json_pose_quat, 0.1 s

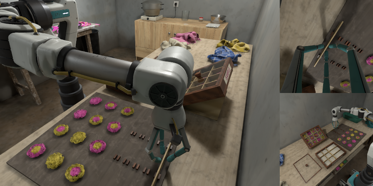R 758 -186 33, 0 0 -100, -99 -14 0, 20, tips 0 -16 200, 14 9 200, -15 8 200. Base. Camera 879 -474 472, -48 68 -56, 82 57 -1
{"arm": {"position": [0.758, -0.186, 0.033], "rotation": [0.001, 0.757, -0.654, 0.001], "gripper": 0.020, "thumb": [0.000, -0.016, 0.200], "index": [0.014, 0.009, 0.200], "middle": [-0.015, 0.008, 0.200]}, "base": [0.000, 0.000, 0.000]}

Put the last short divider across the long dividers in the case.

{"arm": {"gripper": 0.010, "thumb": [0.000, -0.011, 0.200], "index": [0.010, 0.006, 0.200], "middle": [-0.010, 0.005, 0.200]}}
